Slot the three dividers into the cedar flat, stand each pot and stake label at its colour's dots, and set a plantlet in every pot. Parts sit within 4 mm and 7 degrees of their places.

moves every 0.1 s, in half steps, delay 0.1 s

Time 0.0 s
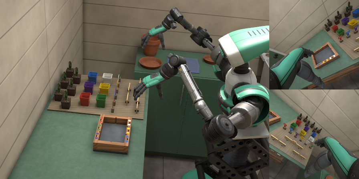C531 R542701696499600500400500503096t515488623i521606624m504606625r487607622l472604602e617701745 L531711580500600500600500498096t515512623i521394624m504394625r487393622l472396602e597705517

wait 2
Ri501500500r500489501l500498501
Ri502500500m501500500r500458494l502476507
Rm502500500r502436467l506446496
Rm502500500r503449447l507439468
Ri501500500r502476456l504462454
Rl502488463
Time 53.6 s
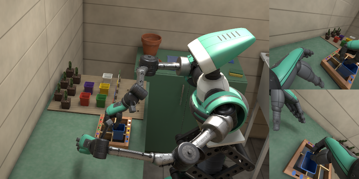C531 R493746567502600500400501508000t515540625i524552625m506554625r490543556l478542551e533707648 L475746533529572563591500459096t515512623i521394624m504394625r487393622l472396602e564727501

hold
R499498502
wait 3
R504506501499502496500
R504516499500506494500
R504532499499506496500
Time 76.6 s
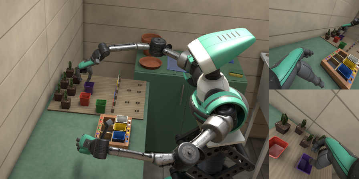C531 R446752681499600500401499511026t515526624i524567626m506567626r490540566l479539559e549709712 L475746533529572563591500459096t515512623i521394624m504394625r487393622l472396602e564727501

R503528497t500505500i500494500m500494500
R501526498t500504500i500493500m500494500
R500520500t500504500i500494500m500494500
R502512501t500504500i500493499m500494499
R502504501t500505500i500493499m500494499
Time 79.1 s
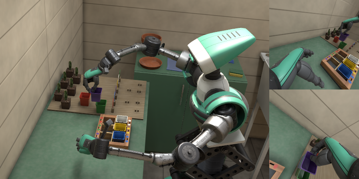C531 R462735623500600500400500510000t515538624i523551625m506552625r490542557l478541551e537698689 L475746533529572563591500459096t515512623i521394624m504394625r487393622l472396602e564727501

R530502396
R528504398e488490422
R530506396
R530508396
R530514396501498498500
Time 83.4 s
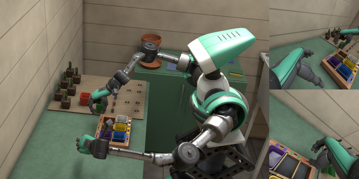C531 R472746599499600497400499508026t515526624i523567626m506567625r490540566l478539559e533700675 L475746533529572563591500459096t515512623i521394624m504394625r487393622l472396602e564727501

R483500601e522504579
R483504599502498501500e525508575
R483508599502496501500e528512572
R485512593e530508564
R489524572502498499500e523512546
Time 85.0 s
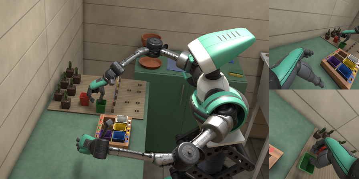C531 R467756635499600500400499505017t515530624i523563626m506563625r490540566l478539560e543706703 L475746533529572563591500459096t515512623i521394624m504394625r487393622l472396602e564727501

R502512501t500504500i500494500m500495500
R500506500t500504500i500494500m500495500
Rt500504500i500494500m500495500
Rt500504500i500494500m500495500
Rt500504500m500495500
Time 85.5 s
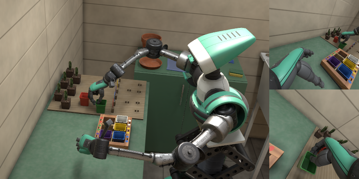C531 R467759635499600500400499505002t515537624i524553626m506554625r490540566l478539560e543707703 L475746533529572563591500459096t515512623i521394624m504394625r487393622l472396602e564727501

Rt500505500m500496500
R501496498t500504499i499496499m500499499
R502476494t501508497i499494498m499497498r500500498l501500498
R504454486t501512495i498493497m499496497r500500497
R511442461500502500500m499495497l501500497e488472474
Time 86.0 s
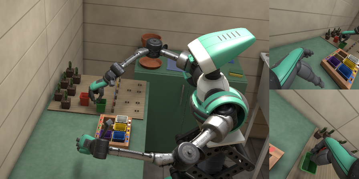C531 R467755634499600500400499505000t515538625i524551626m506553625r490540565l479539559e543706703 L475746533529572563591500459096t515512623i521394624m504394625r487393622l472396602e564727501

R516444434t502513496i498493498m500494497r500500497e479470455
R519452416r500500497l501500498e475474441
R520462410501502498500l500500498e475476433
R521470408r500500497l500500498e476478427
R523476407e481480426
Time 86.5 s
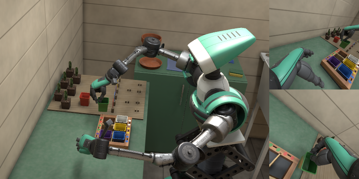C531 R471743614500600500400500507000t515538624i524550626m507553625r490540561l479539555e537700691 L475746533529572563591500459096t515512623i521394624m504394625r487393622l472396602e564727501

R524482405501500498500r500501497l500501498
R522486404499502498500
R521498406
R521510415r499501498l500501498
R513528444500500500500
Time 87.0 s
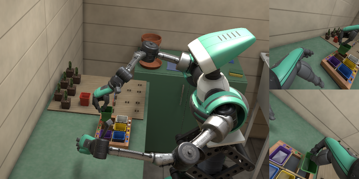C531 R477740589502600500400502508000t515538624i524550626m507553625r490541558l479541553e533697669 L475746533529572563591500459096t515512623i521394624m504394625r487393622l472396602e564727501

R506538477e498510479
R501528496r500502499l500501499
hold
hold
hold
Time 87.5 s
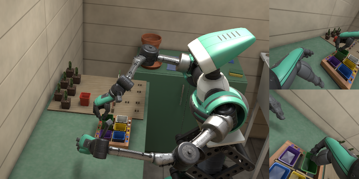C531 R478746584502600500400502508000t515538624i524550626m507553625r490543556l478542551e532699663 L475746533529572563591500459096t515512623i521394624m504394625r487393622l472396602e564727501

R502502499498506499500
R502508499498510499500
R502526501498512499500
R499544502500512500500
R499550502500510500500
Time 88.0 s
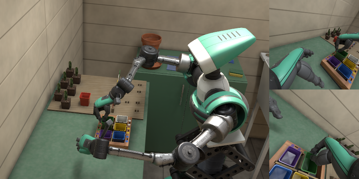C531 R478750584502600498401503515000t515538624i524550626m507553625r490543556l478542551e532700662 L475746533529572563591500459096t515512623i521394624m504394625r487393622l472396602e564727501

R501544502500508500500
R502526501
hold
hold
hold
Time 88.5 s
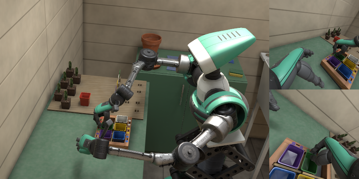C531 R478758584502600498402503520000t515538624i524550626m507553625r490543556l478542551e531704660 L475746533529572563591500459096t515512623i521394624m504394625r487393622l472396602e564727501

Rt502509497i498495498m499495498
R500498500t501503499i500498499m500498499
Rt500499500i500501500m500501500
Rt500499500i500501500m500502500
Rt500499500i500502500m500502500
Rt500498500i500502500m500503500
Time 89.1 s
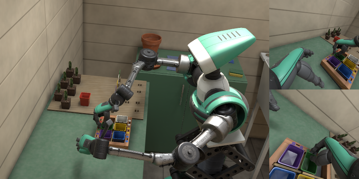C531 R478757584502600498402503520001t515536625i524552626m507554625r490543556l478542551e531704660 L475746533529572563591500459096t515512623i521394624m504394625r487393622l472396602e564727501

Rt500495500i500508500m500506500r500499501l500499501
R499494502t500490500i500513500m500511500r500499502l501497503
R499474504t500491500i499512500m500510500r500498506l501497504
R494456513t500495500i500509500r500499504l501499505e503476511
R480456542500498500500i500504500r500497504l500500504e503474534
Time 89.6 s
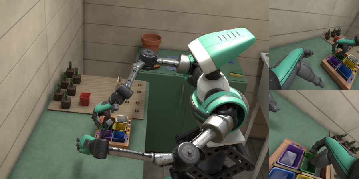C531 R478755584502600498402503520021t515528625i524564626m507564625r490542558l478540553e532704661 L475746533529572563591500459096t515512623i521394624m504394625r487393622l472396602e564727501

R464466573r500499505l500500502
R452476591500496500500l500500502
R449484596501496502500r500501503
R449490596501496502500l500500502
R449492594r500500501e514498562
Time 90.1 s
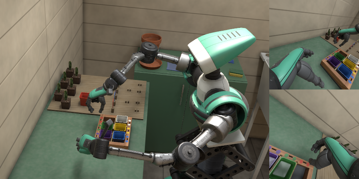C531 R469747603501600499401502517026t515526625i524568626m507567625r490540565l478539558e533700675 L475746533529572563591500459096t515512623i521394624m504394625r487393622l472396602e564727501

R449494594500496500500l501500501
R449496596501496502500
R450502598501496502500
R451502596
R449506594499496502500e511510534
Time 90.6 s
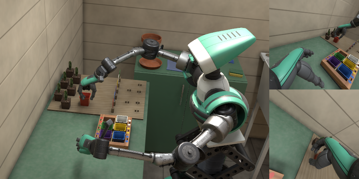C531 R455746629500600500401500513026t515526625i524568626m507567625r490540566l479539559e537702690 L475746533529572563591500459096t515512623i521394624m504394625r487393622l472396602e564727501

R452512591e512508530
R464522571501498502500
R475530547501498502500
R487522524
hold
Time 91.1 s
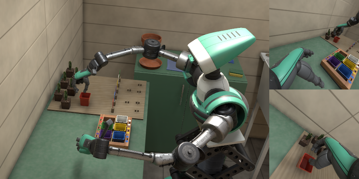C531 R444752650499600500401499511026t515526625i524568626m507567625r490540566l479539559e539706697 L475746533529572563591500459096t515512623i521394624m504394625r487393622l472396602e564727501

hold
hold
hold
hold
R501508498t500506500i500494500m499495500
R501520496
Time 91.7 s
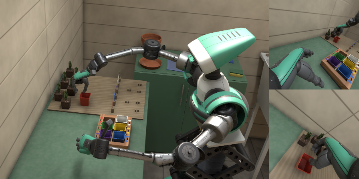C531 R444752650499600500401499511026t515526625i524568626m507567625r490540566l479539559e539706697 L475746533529572563591500459096t515512623i521394624m504394625r487393622l472396602e564727501

R502526499t500506500i500493500m500495500
R502524501t500505500i500493500m500495500
R502518501t500505500i500493500m500495500
R500512500t500505500i500493500m500495500
R500506500t500506500i499493500m500495500
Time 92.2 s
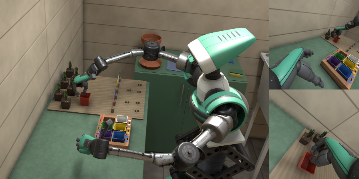C531 R444758650499600500401499511008t515535625i524557626m506559625r490540566l479539559e539708697 L475746533529572563591500459096t515512623i521394624m504394625r487393622l472396602e564727501

Rt500505500m500495500
Rt500506500m500495500
Rt500505498i499496498m500499499
Rt501509497i499494498m500498498r500500498l500500499
R501496498t502513495i498492497m499495497r500500497l500500497
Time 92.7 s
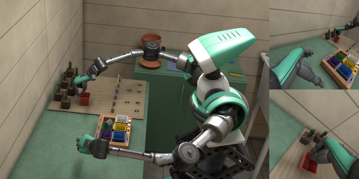C531 R444758650499600500401499511000t515539626i524553626m506554626r490540566l479539559e539709697 L475746533529572563591500459096t515512623i521394624m504394625r487393622l472396602e564727501

R506476491t502513495m499494497
R516456478r500500497
R535452456r500500497l501501498e501472496
R550458431501498498500l501501498e499472489
R557464420r500500497l501501498e495474482
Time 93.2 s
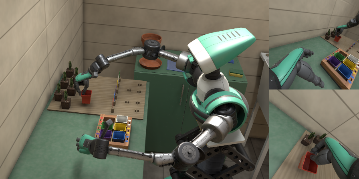C531 R448752645499600500401499511000t514540624i524552626m506554625r490540562l479540556e539705697 L475746533529572563591500459096t515512623i521394624m504394625r487393622l472396602e564727501

R560470417l500500498
R562474417499500498500r500501497l500500498
R562476417499498496500
R562480417r500501498l500501498
R561484415e489482458
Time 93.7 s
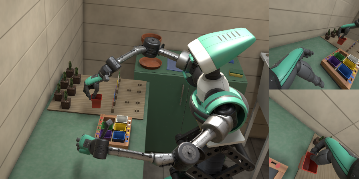C531 R463744623500600500400500509000t514540624i524552626m506554625r491541558l479541553e537700691 L475746533529572563591500459096t515512623i521394624m504394625r487393622l472396602e564727501

R561490415501498498500r499501499e488480451
R559498421e490488454
R545518442e491500464
R526530466r500501499
R512524487
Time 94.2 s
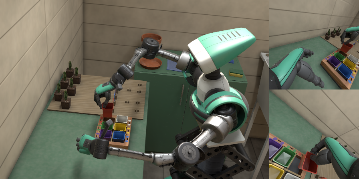C531 R478743602501600500400501508000t514540624i524552626m506554625r490542557l478541551e535697680 L475745533528572563591500459096t515512623i521394624m504394625r487393622l472396602e564727501

R503508497
R500500500
hold
hold
R501500498498504501500
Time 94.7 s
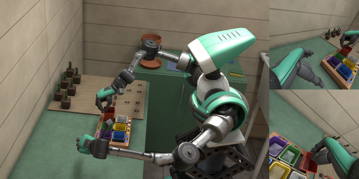C531 R480746600502600500400502508000t514540624i524552626m506554625r490542556l478541551e534698678 L475746533529572563591500459096t515512623i521394624m504394625r487393622l472396602e564727501

R501506496495510503500
R501524498498512501500
R500542500500512500500
R500550500500510500500
R501546502500508500500
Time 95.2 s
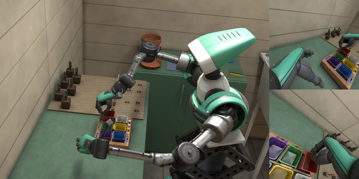C531 R480752599501600498401501517000t514540624i524552626m506554625r490542556l478541551e533701677 L475746533529572563591500459096t515512623i521394624m504394625r487393622l472396602e564727501

R501526502499506502500
R502508501
R502500501500500500500
R500500500
hold
